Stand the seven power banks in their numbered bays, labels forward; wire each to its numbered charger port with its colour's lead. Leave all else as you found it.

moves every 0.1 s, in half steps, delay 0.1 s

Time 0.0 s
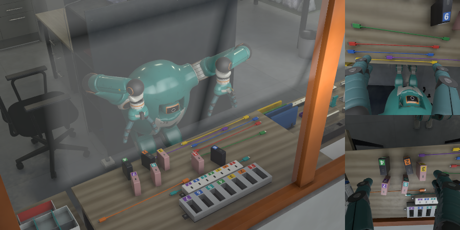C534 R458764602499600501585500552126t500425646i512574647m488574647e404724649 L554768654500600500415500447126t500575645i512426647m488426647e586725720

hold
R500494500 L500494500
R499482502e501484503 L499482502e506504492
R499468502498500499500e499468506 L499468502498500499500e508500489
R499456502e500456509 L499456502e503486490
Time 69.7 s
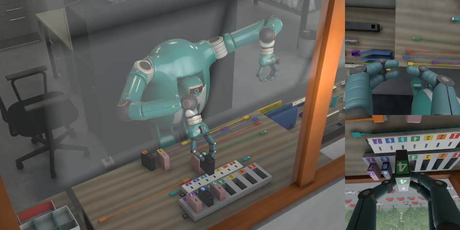C534 R531772570527585456585501553021t500482644i512520646m488520646e444743618 L614752691508599488415500447014t500516630i512485631m488485631e632708768

R563500484499498497500
R541498489
R523498494
R512498499
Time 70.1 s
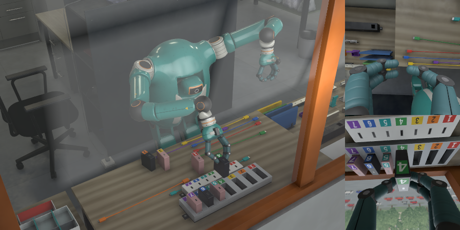C534 R544772567528585456584500554021t500482644i512520646m488520646e460743617 L614752691508599488415500447014t500516630i512485631m488485631e632708768

hold
hold
R498498499
hold
hold
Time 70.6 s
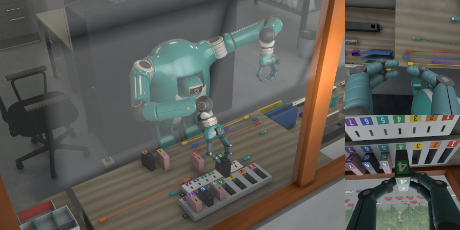C534 R545772567528585455584500554021t500482644i512520646m488520646e460743617 L614752691508599487415500447014t500516630i512485631m488485631e632708768

hold
R504506493
R508516484
R515532474498500499500
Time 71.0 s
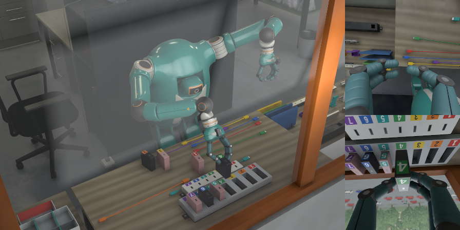C534 R545773565529585455584500554021t500482644i512520646m488520646e461743617 L614752691508599487415500447014t500516630i512485631m488485631e632708768

R519544467497500496500
R518548469
R514546476
R506544487498498499500
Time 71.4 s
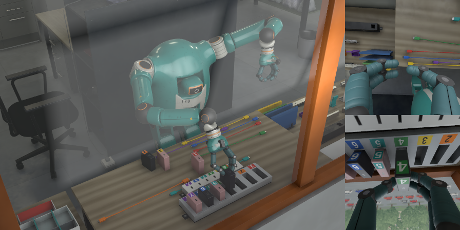C534 R549783559530584455584499554021t500482644i512520646m488520646e465747618 L614752691508599488415500447014t500516630i512485631m488485631e632708768

R502542496
R500538500
R499534502t500527487i500475489
R499524502
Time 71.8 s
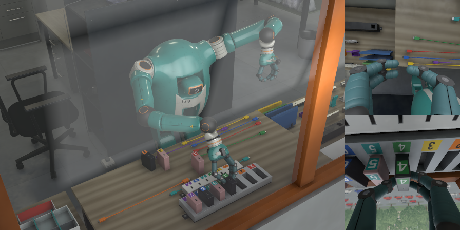C534 R550793558530584454584499554022t500482644i512520646m488520646e466753619 L614752691508599487415500447014t500516630i512485631m488485631e632708768

R500512500
R500504500
hold
R497502501
hold
R499504502t500521491i500481493m500480492
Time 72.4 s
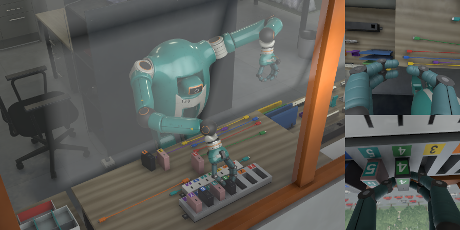C534 R550794558531583454584499554021t500481644i512520646m488520646e466753619 L614752691508599487415500447014t500516630i512485631m488485631e632708768

Rt500507498i500493498m500493498
Rt500499500i500501500m500501500
Rt500498500i500502500m500502500
Rt500497500i500503500m500503500
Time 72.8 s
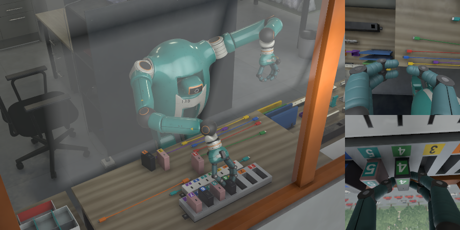C534 R550794558531583454584499554024t500480645i512521646m488521647e466754619 L614752691508599488415500447014t500516630i512485631m488485631e632708768

Rt500497500i500504500m500504500
Rt500495500i500504500m500504500
hold
Rt500496500
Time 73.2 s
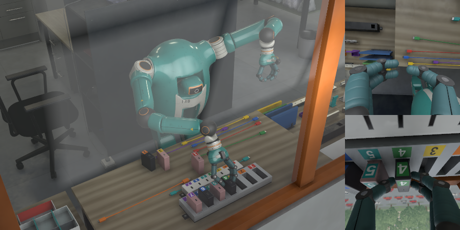C534 R550795558530584454584499554032t500476645i512525646m488525647e466754619 L614752691508599488415500447014t500516630i512485631m488485631e632708768

Rt500497501
Rt500497501
Rt500497501
hold
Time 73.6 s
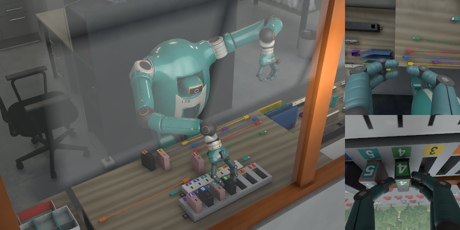C534 R550795558530584454584499554037t500473645i512526646m488527647e466754619 L614752691508599487415500447014t500516630i512485631m488485631e632708768

R499498497
hold
R500494500
R500486500
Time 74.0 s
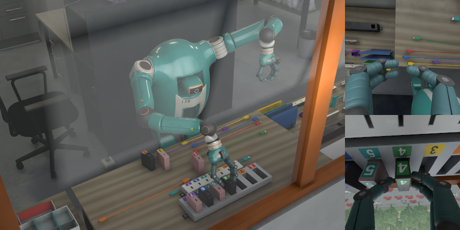C534 R550795558530584454584499554038t500472646i512527646m488527647e466754619 L614752691508599487415500447014t500516630i512485631m488485631e632708768

R497472501
R494460504t500501500
R480454513502500501500e477472493
R462458524t500497500i500504501m500504500
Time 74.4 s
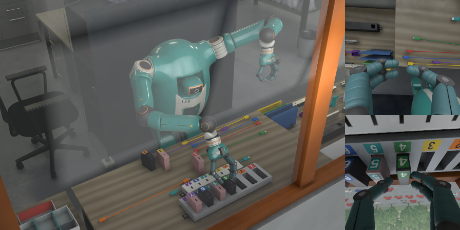C534 R549788558531584454584499554038t500471646i512527646m488527647e464749618 L614752691508599487415500447014t500516630i512485631m488485631e632708768

R440470535504500502500
R424482545505500503500i500504500m500504500
R415492552506500505500
R410500556506500505500
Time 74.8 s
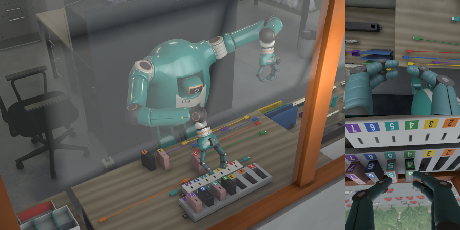C534 R537782566529585456584499554044t500469646i512530647m488530647e451748618 L614752691508599487415500447014t500516630i512485631m488485631e632708768

R407504557507500504500
R405502558507500504500
R406502556506500505500
R406502556506500505500
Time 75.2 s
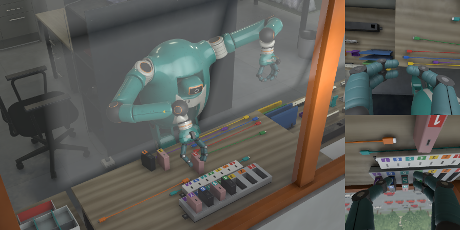C534 R516782578527588460584499554046t500468646i512531646m488531647e430746622 L614752691508599487415500447014t500516630i512485631m488485631e632708768

R407502557507500504500
R408502555507500504500e415448552
R423504547506500505500e432446549
R437502538505500504500
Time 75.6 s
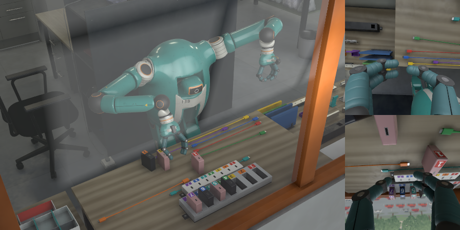C534 R493783592523590464584500554046t500468646i512531646m488531647e406734634 L614752691508599487415500447014t500516630i512485631m488485631e632708768

R459500524504500502500
R476500513504500502500
R488502505
hold
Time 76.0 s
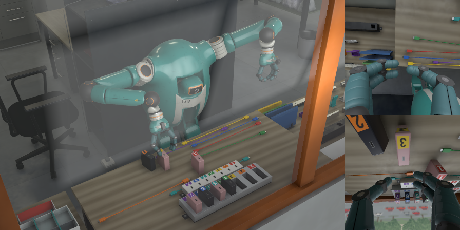C534 R485783597522591466584500554046t500468646i512531646m488531647e401728639 L614752691508599487415500447014t500516630i512485631m488485631e632708768

R500500500
hold
hold
B496500500
B485500500
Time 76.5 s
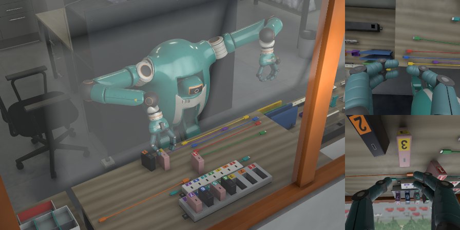C534 R485783597522592466584500554046t500468646i512531646m488531647e401728639 L614752691508599488415500447014t500516630i512485631m488485631e632708768

B474501500
B472501500
B482500500
hold
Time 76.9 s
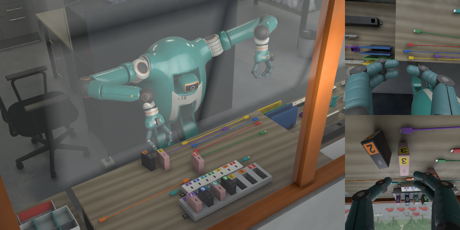C534 R479782607522591466584500554046t500468646i512531646m488531647e397728647 L608751701508599487415500447014t500516630i512485631m488485631e627708776

hold
hold
hold
hold
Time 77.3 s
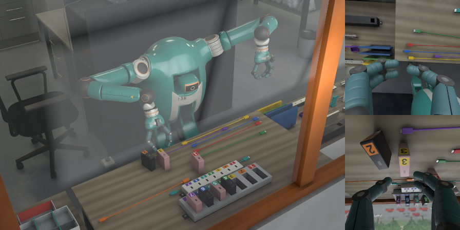C534 R480783605521592466584500554046t500468646i512531646m488531647e396728648 L609752699508599488415500447014t500516630i512485631m488485631e627708777

hold
hold
hold
hold
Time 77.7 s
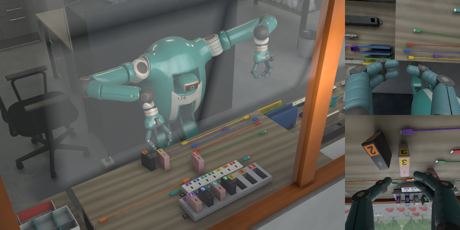C534 R480783606521592466584500554046t500468646i512531646m488531647e396728648 L609752700508599488415500447014t500516630i512485631m488485631e626708777

hold
hold
hold
hold
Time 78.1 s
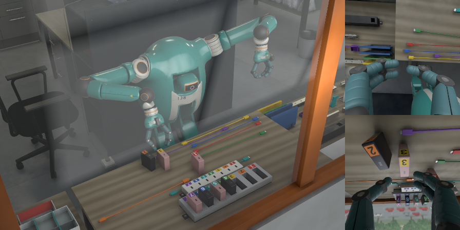C534 R480783606522592466584500554046t500468646i512531646m488531647e396728648 L608752700508599487415500447014t500516630i512485631m488485631e626708777

hold
R500502500t500502500i500499500m500499500
R502510501t500504499i500498500m500497500
R504518502t500514496i500490498m500490498
R505530503t500504499i500498500m500497500
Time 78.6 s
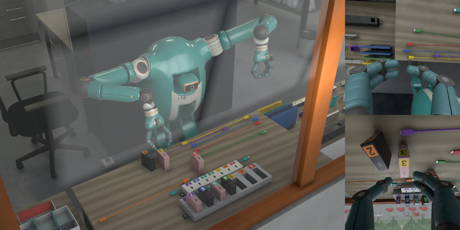C534 R480785606522592466584500554038t500473645i512528646m488528646e396729648 L608752700508599487415500447014t500516630i512485631m488485631e626708777

R505540503t500512497i500490498m500490498
R505542503t500495502i500502501m500502501
R504534502
R502524501t500492502
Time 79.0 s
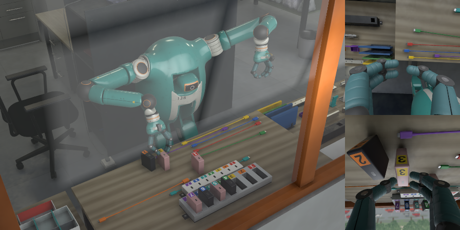C534 R481792606522592466584500554029t500478644i512524646m488523646e397733647 L608752700508599487415500447014t500516630i512485631m488485631e626708777

R500512500
hold
hold
R500500500t500504500i500496500m500496500
Rt500505500i500495500m500495500
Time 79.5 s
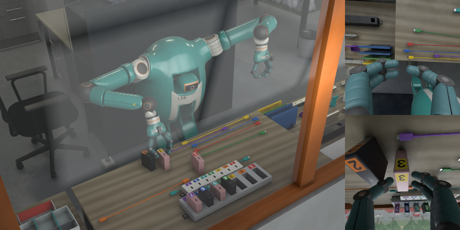C534 R481795607522592466584500554038t500472645i512527646m488527647e397734646 L608752700508599487415500447014t500516630i512485631m488485631e626708777

Rt500505500m500495500
Rt500505500i500495500m500495500
Rt500505500i500495500m500495500
Rt500501500i500495500m500495500
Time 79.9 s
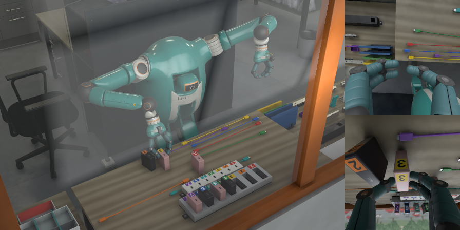C534 R481795607522592466584500554026t500478646i512521647m488521647e397734646 L608752700508599487415500447014t500516630i512485631m488485631e626708777

Rt500501500i500499500m500499500
Rt500513495i500491497m500491496
Rt500525489i500483493m500482493
Rt500532483i500477489m500476489
Rt500530484i500477490
Rt500530485m500476490
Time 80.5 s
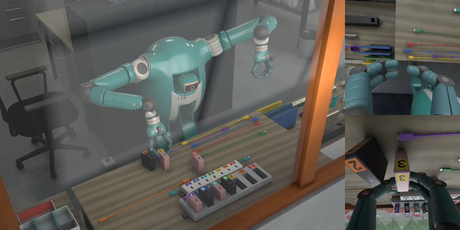C534 R481795607522592466584500554021t500480645i512519646m488519646e397734646 L608752700508599488415500447014t500516630i512485631m488485631e626708777

Ri500476490
Rt500529485
hold
R500498500
R500490500
R500478500
R502458501
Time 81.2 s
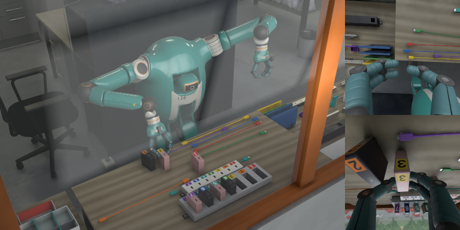C534 R481794607522592466584500554021t500480645i512519646m488519646e397734646 L608752700508599487415500447014t500516630i512485631m488485631e626708777

R502440501
R504428500
R513420495
R531430491
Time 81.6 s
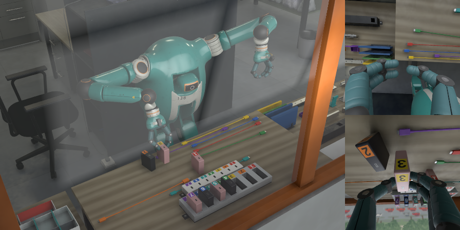C534 R482780606522591466584500554021t500480645i512519646m488519646e398729646 L608752700508599487415500447014t500516630i512485631m488485631e626708777

R550446484
R569470478500502500500
R585486473
R595496469
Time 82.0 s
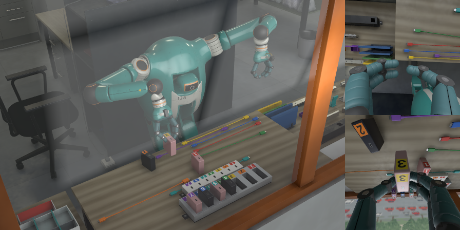C534 R492771603521592466585500553021t500481645i512519646m488519646e408734638 L608752700508599488415500447014t500516630i512485631m488485631e626708777

R600500469
R600500469
R600500469
R595500471
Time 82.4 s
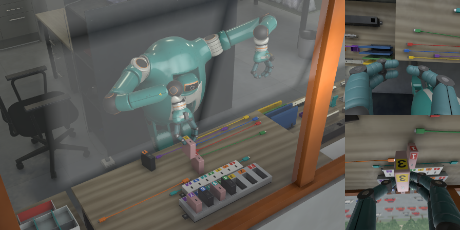C534 R514771596521592466585500553021t500481645i512519646m488519646e431740628 L608752700508599488415500447014t500516630i512485631m488485631e626708777

R590500471499502497500
R579500474
R563502480
R542500487
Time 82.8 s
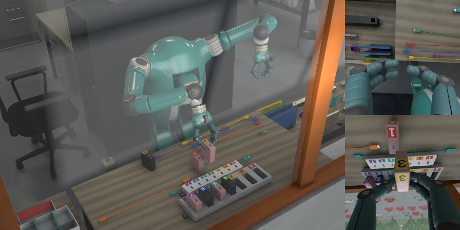C534 R534771590521592466585500552021t500481645i512519646m488519646e452741626 L609752700508599488415500447014t500516630i512485631m488485631e626708777

R523498494
R511498496
hold
hold
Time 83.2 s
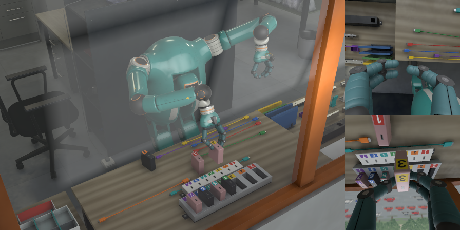C534 R540771588521591465585500552021t500481645i512519646m488519646e459740626 L608752700508599487415500447014t500516630i512485631m488485631e626708777

hold
hold
B505501500
B517504502
B531508504
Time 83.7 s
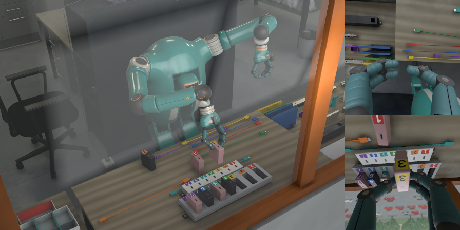C534 R540771587522591465585500552021t500481645i512519646m488519646e459740626 L609752700508599487415500447014t500516630i512485631m488485631e627708776

B540511504
B540511504
B531508503
B515504502
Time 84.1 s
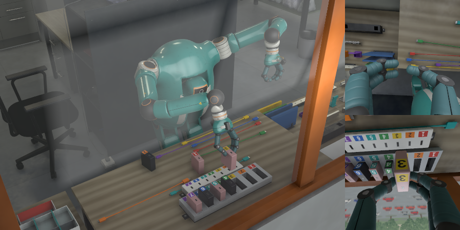C534 R555772576522591466585500553021t500481645i512519646m488519646e472741614 L622753689508599488416500446014t500516630i512485631m488485631e638708767

hold
hold
hold
hold
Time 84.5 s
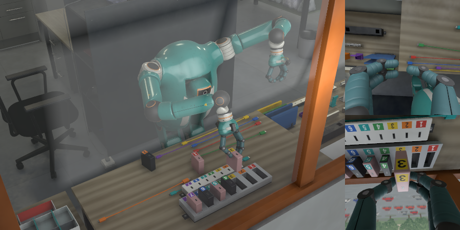C534 R557771574522591465584500554021t500481645i512519646m488519646e476740611 L624752688508599487416500446014t500516630i512485631m488485631e641708765

hold
hold
hold
hold
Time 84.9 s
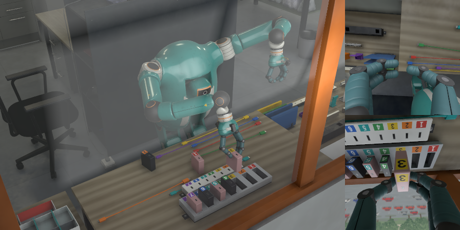C534 R558771574522591466584500554021t500481645i512519646m488519646e476740612 L624752687508599488416500446014t500516630i512485631m488485631e641708765

hold
hold
hold
hold
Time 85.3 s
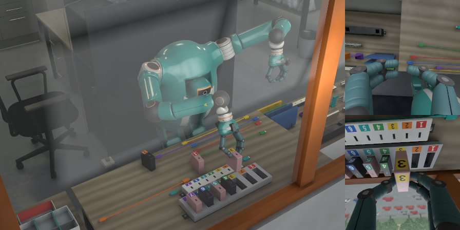C534 R558771574522591466584500554021t500481645i512519646m488519646e476740612 L624752688508599488416500446014t500516630i512485631m488485631e641708765

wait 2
R504506493t500529486m500475489
R508516484
R514532473499498497500
R519542467
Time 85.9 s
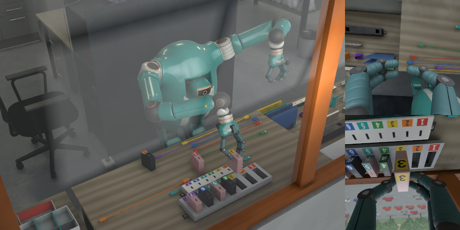C534 R559774572522591466584500554021t500480645i512519646m488519646e477742612 L624752688508599488416500446014t500516630i512485631m488485631e641708765

R516548468
R513548475499500497500
R507546486
R503542495
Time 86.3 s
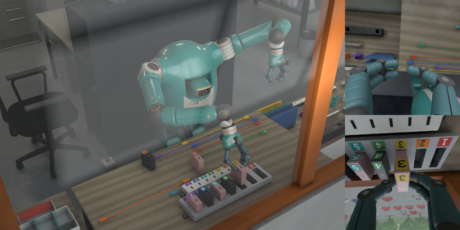C534 R562785565524591466584498554021t500480645i512519646m488519646e480747613 L624752688508599488416500446014t500516630i512485631m488485631e641708765

R500538500
R499534502
R499522502
R499514502
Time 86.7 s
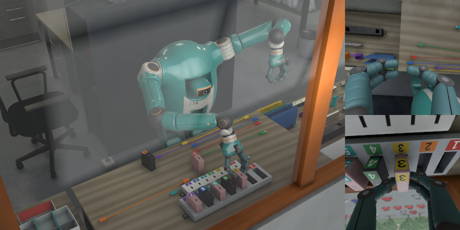C534 R563793565525591465584498554021t500480645i512519646m488519646e480751613 L624752688508599488416500446014t500516630i512485631m488485631e641708765

hold
hold
R499502502502500501500t500522491i500481493m500481493
Rt500508498i500493498m500493498
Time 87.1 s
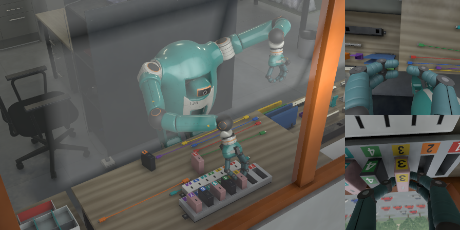C534 R563794565525590465584498554021t500480645i512519646m488519646e480751613 L624752688508599488416500446014t500516630i512485631m488485631e641708765

Rt500499500i500501500m500501500
Rt500498500i500502500m500502500
Rt500497500i500503500m500503500
R498502499t500497500i500504500m500504500
